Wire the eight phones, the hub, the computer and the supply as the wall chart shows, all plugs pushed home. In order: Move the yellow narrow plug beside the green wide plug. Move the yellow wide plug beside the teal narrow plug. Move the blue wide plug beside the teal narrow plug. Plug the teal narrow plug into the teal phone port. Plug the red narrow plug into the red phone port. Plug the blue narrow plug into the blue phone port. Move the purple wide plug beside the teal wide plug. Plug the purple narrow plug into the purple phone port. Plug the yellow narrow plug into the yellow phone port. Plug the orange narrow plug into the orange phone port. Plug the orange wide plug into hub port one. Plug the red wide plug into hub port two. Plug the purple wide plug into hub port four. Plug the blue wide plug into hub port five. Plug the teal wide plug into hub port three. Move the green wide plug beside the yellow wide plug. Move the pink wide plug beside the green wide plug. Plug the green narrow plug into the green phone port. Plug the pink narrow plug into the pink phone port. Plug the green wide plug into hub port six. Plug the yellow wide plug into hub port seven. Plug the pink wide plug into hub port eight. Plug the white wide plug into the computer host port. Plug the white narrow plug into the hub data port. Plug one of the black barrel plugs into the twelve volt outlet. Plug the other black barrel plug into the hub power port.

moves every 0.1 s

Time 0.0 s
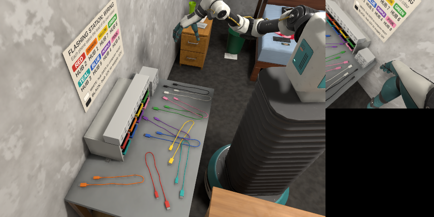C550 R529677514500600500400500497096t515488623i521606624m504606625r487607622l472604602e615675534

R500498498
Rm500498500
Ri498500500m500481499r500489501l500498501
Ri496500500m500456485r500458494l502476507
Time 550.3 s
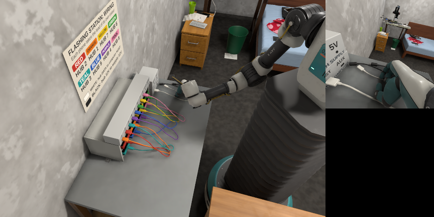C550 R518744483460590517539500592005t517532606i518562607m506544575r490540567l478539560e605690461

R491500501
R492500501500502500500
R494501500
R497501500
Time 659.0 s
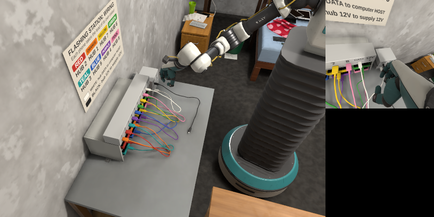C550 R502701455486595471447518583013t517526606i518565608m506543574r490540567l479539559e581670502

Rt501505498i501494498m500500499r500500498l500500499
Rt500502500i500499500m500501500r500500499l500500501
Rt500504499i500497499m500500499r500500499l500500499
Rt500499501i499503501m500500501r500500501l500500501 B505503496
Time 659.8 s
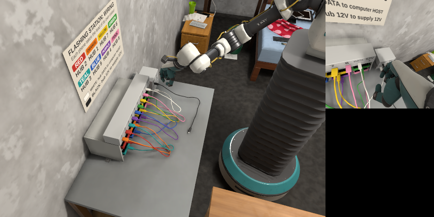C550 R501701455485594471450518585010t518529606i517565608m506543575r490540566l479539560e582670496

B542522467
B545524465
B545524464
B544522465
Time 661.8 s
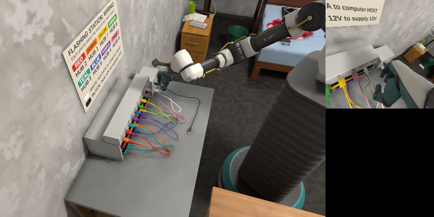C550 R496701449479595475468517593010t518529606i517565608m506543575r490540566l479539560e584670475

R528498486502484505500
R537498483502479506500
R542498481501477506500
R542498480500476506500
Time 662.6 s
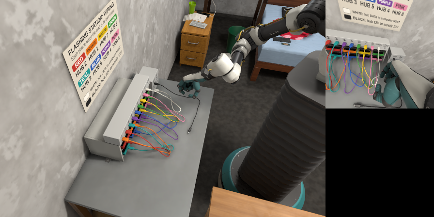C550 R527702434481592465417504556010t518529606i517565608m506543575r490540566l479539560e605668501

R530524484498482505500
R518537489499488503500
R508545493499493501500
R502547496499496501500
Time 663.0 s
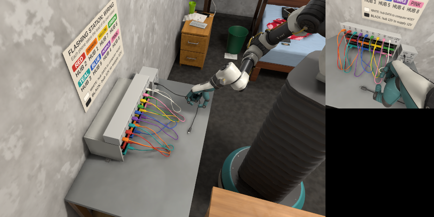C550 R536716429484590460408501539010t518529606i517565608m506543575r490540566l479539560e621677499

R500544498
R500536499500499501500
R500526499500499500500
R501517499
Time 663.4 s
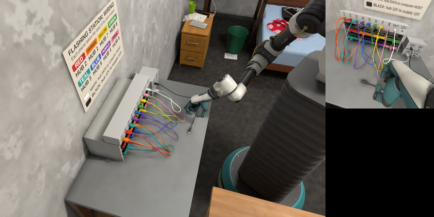C550 R536732429484590459407500536010t518529606i517565608m506543575r490540566l479539560e629683492

R500508499
R500502499
hold
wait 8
R499499498
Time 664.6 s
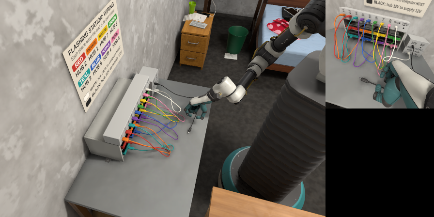C550 R536734429484590459407500536010t518529606i517565608m506543575r490540566l479539560e629683491

hold
hold
R500500499
hold
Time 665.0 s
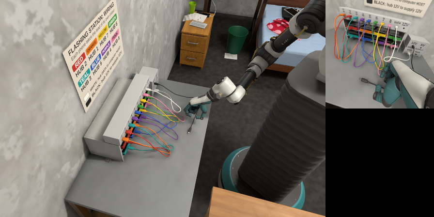C550 R536734429484590459407500536010t518529606i517565608m506543575r490540566l479539560e629684490

hold
R498504493
R495510486500500501500
R494515482
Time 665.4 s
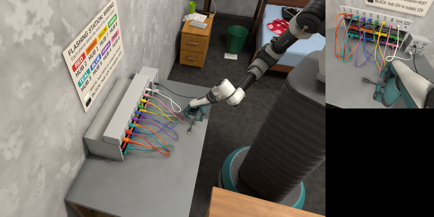C550 R535736426484590459407500536010t518529606i517565608m506543575r490540566l479539560e629686486

R494518482
R496516487
R499512493
R500506497
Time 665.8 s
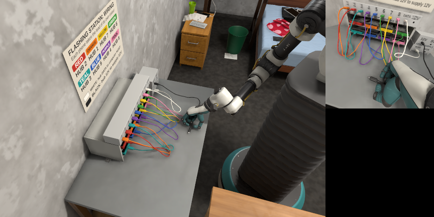C550 R533743421484590459407500536010t518529606i517565608m506543575r490540566l479539560e630689477

hold
hold
hold
Rt500505500i501495500
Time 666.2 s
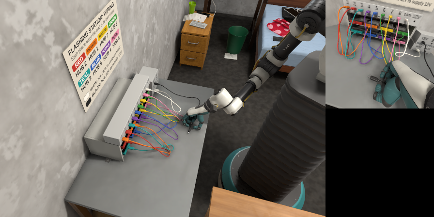C550 R533744421484590459407500536010t518529606i517565608m506543575r490540566l479539560e630690477

hold
Ri501495500
R500499500i500495500
Rt500501500i500495500
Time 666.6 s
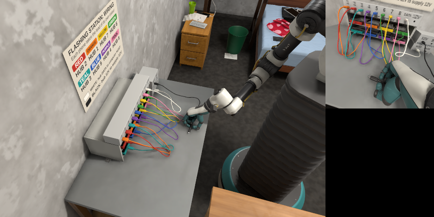C550 R533744421484590459407499536002t518534606i518559608m506543575r490540566l479539560e630690477

Rt500502500i500495500
Rt500503500i501495500
Rt500503500i501495500
Rt500503500i501495499
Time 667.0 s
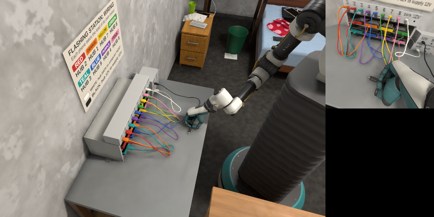C550 R533744421484590459407500536000t518536607i519554608m506543575r490540566l479539560e630689477

Rt500501498i500497498m500500499
Rt501510494i502490493m500500497r500500498l500500498
Rt502517489i503484488r500500497l501500497
Rt502520488i504482487m500500497r500500497
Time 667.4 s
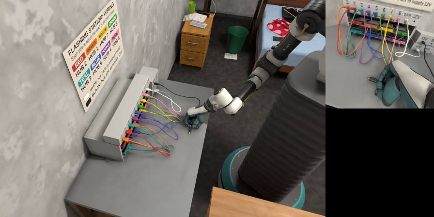C550 R533744421484590459407500536000t518537606i519552608m506543572r490540564l479539558e630689477

Rt503519489i504483488m500500497r500500497l501501497
Rt502515492i503486491m500500497r500500497
Rt501510494i502490493m500500497r500500497l500500498
Rm500500497r500500497l500500498
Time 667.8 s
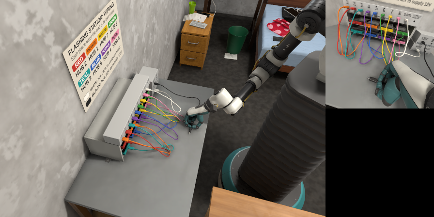C550 R533744421484590459407500536000t518537607i519552609m506543569r490540561l479540555e630689477

Rm500500497l500500498
Rm500500497r500501497l500501498
hold
Rm500501498l500501498
Rm500501498r499501499
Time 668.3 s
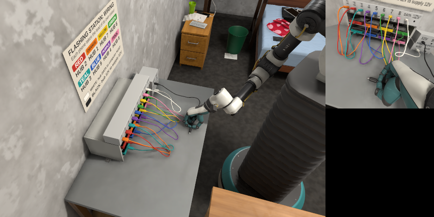C550 R533744421484590459407500536000t518537607i520552609m506544564r490541557l478541551e630689477

hold
hold
R501493499r500502499
R501487499500501500500
R502478502500504500500
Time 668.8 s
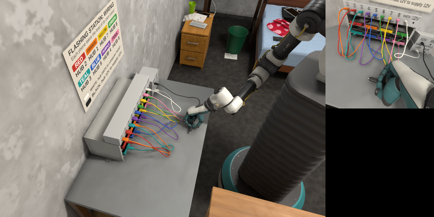C550 R533742421483590459407500537000t518537607i520552609m506544563r490543556l478541551e630689478

R503470506500507500500
R506465513500514500500
R508464519500520500500t501512493i502488492m500501500
R507465522500524500500t502514492i503486491
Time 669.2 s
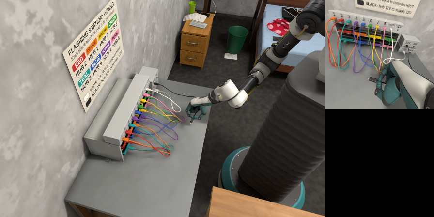C550 R535730425478590462413500550000t518537607i520552609m506545563r490543556l478541551e631688482

R503466523501524499500t502516490i503485489
R495469525501524499500t502518489i504483487
R486472526500524500500t503520487i505482485
R479475526500524500500i505481485
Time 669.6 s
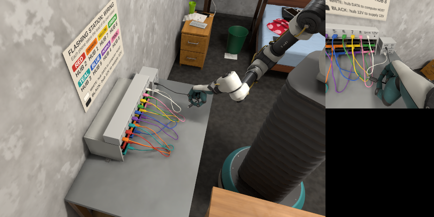C550 R533716438465590473439500579000t518538607i519552609m506545563r490543556l478541551e624686484

R476478526501524499500
R474479527501523499500t503520487
R474479526501523500500
R475482522501523500500
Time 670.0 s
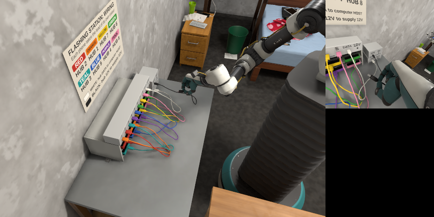C550 R522707450458590486469501595000t518538606i519551608m506545563r490543556l478541551e609681485

R476486518501523499500
R477492512501521499500
R478497507501520499500t502516490i504484488m500500499l500501500
R480502503500519499500t502513492i503487491r500500499l500501499
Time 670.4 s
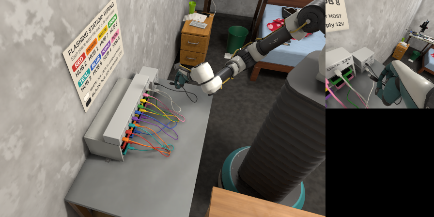C550 R513704456457590498496500600000t518538606i519551608m506545563r490543556l478541551e597679475

R481503501500518499500t501510495i502490494
R479504501500516499500
R476504501500514499500i502490493
R479503501500509499500t501510494m500500501r500500501l500500501
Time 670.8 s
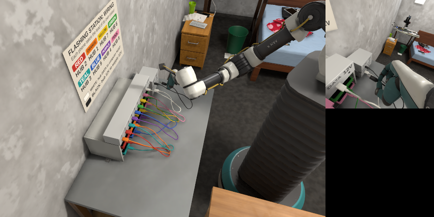C550 R503706458460591509524500597000t518538607i519551609m507545562r490543555l478542550e588677461

R483501501500504500500t501511493i502489492
R492499501t501512493m500499502l501499501
Rt501510494i502490493m500500501
hold
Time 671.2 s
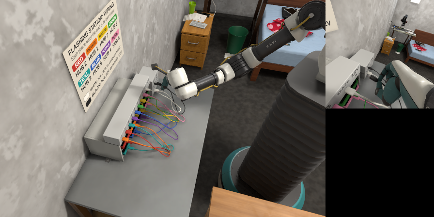C550 R498707458461591511527500596000t517538607i519551609m507545564r490543556l478541551e584674457

R501498500m500500499
hold
hold
hold
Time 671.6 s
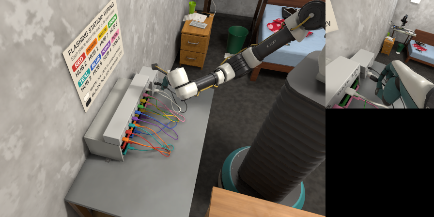C550 R498707458461591511527500596000t517538607i519551609m507545563r490543556l478541551e584674457

hold
hold
hold
R502498500
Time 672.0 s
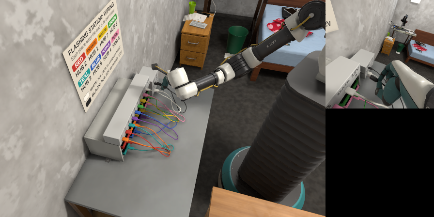C550 R498707458461591511527500596000t517538607i519551609m507545563r490543556l478541551e584674457

R503497500
hold
hold
hold
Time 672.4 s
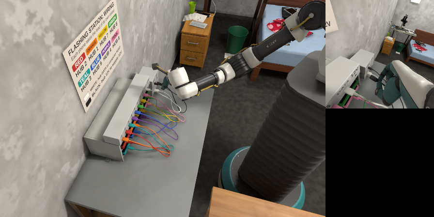C550 R498707458461591511527500596000t517538607i519551609m507545563r490543556l478541551e585675457

hold
hold
R499498500500500498500
R497498500499500496500
R496498500499500495500
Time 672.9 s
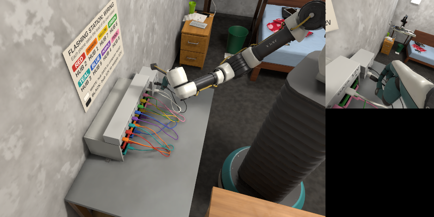C550 R497707458463592510527500596000t517538607i519551609m507545563r490543556l478541551e583673456

R497499500499500495500
R496499500499500495500
R496498500498500495500
R496498499498500494500
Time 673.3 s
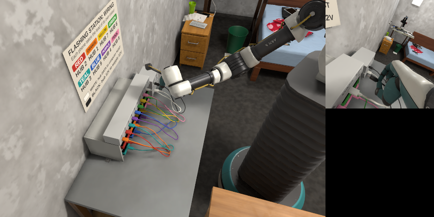C550 R496708458471595508527500596000t517538607i519551609m507545563r490543556l478541551e580670453

R496498500499500494500
R496498500499499495500
R496498500499499495500
R496498500499500495500
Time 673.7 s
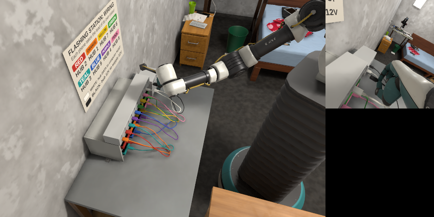C550 R494708458479598506526499596000t517538607i519551609m507545563r490543556l478541551e576666449

R496498500498500495500
R497498500498500495500
R498498500499500496500
hold
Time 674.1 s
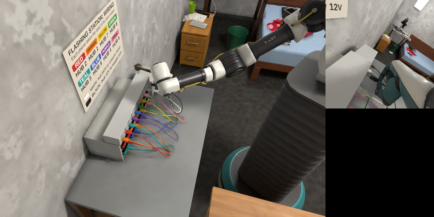C550 R492708458486599504527500596000t517538607i519551609m507545563r490543556l478541551e572661445

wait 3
R502498500500500500500
hold
hold
R500496500
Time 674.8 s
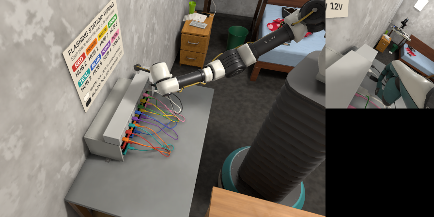C550 R492708458487599504526499596000t517538607i519551609m507545563r490543556l478541551e572661445

R499495500
R498496501
R497497501
R497498501
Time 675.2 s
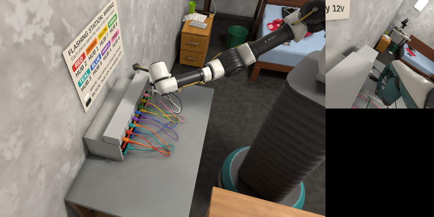C550 R490707458487599504526499596000t517538607i519551609m507545563r490543556l478541551e570659444

R498498501
Rt502512493i503488491
R499497501t502514492i503486490
R499498501500500500500t503516490i504485488
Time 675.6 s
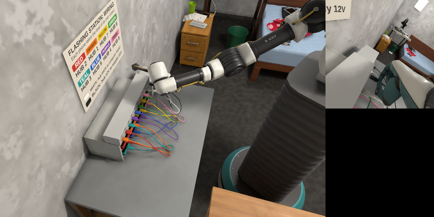C550 R490708458487599504526499596000t517538607i519551609m507545563r490543556l478541551e570658443

Rt503518489i504483487
R500497501t503520487i504482485
Ri505481484
hold
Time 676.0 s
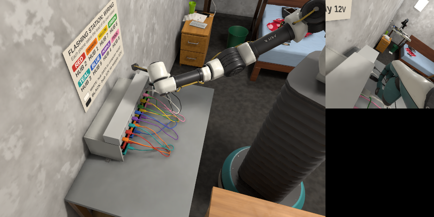C550 R489708458487599504526499596000t517538607i519551609m507545563r490543556l478541551e569657442

hold
R498497502
R496497502
R494497502
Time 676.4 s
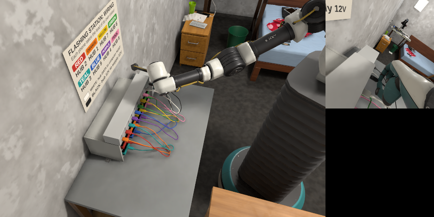C550 R489708459487599504526499596000t517538607i519551609m507545563r490543556l478541551e569656442

R493496503
hold
hold
hold
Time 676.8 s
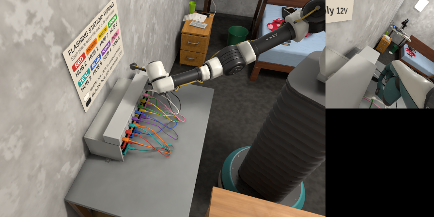C550 R488707459487599504526499596000t516538607i519552609m507545563r490543556l478541551e567654440

hold
hold
hold
R497497501
hold
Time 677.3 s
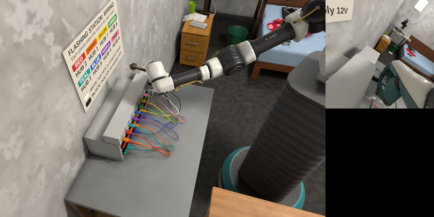C550 R488707459487599504526499596000t516538607i519552609m507545563r490543556l478541551e567654440

R496497502
hold
hold
R498497501l500501500
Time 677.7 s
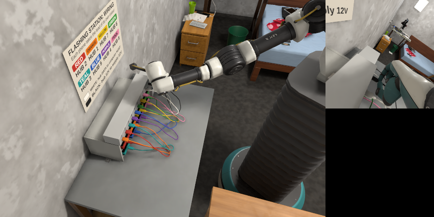C550 R488707459487599504526499596000t516538607i519552609m507545563r490543556l478541551e567653440

R500497501t504513492i503488490m500500502r500499502l500500501
R501497500t502502498i500502496m500499507r500496504l500499503
R503498500t502492501i499512499r500498508l501498507
R505498499t502489502i499513500m500499508r500499507l501498506
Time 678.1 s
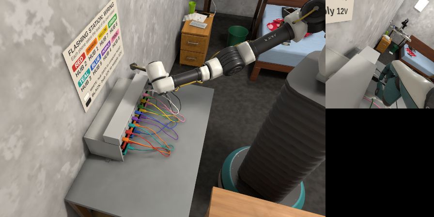C550 R488707459487599504526499596002t517535606i518559607m507544569r490540563l479540556e568655441

R507497499t501488502
R509492498t500494500m500500504r500500502l500500502
R510488498500500501500t500498499l500500501
R513487497501498505500t500502499i500499500
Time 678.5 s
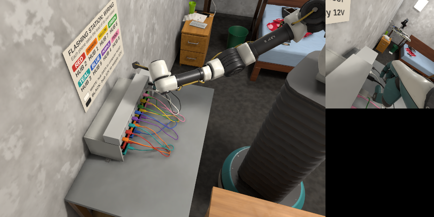C550 R491705458485599504526500597013t518527607i518566608m507543574r490540566l479539559e570659444

R516487497502496509500
R519488497502494511500
R521486494501490511500
R525485490501486511500
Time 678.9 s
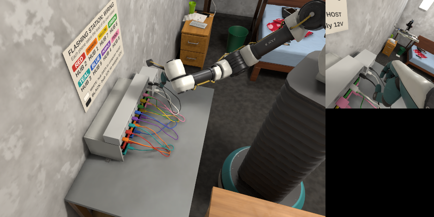C550 R498699456469595504514500599011t518528606i518565608m507543574r490540566l479539559e580671456

R529483485500482509500
R532481481500477506500
R532479479500473505500
R532479479499471504500
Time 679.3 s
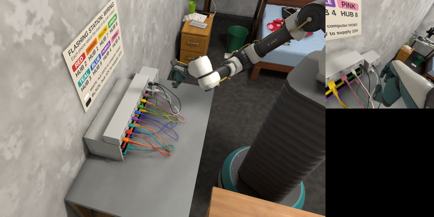C550 R509693449461592494485500599011t518528606i518565608m507543574r490540566l479539559e592678470

R531480479499472503500
R528482481499475503500
R523485484499479502500
R517489488499485501500
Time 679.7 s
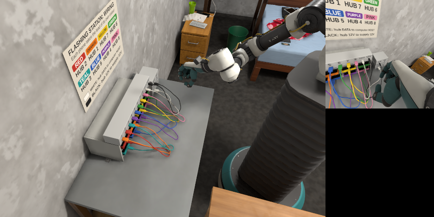C550 R521685440462590478448500586011t518529606i518565608m507543574r490540566l479539559e599676485

R510493492499491501500
hold
R501498497
hold
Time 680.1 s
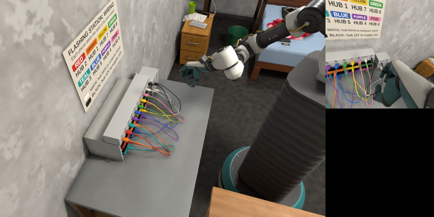C550 R523684439463589475444500583011t518529606i518565608m507543574r490540566l479539559e599674489

hold
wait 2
R500499498
R500500497
hold
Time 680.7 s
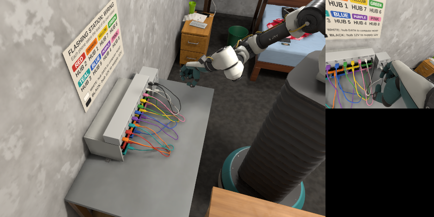C550 R523684439463589475444500583011t518529606i518565608m507543574r490540566l479539559e599675488

hold
hold
hold
hold
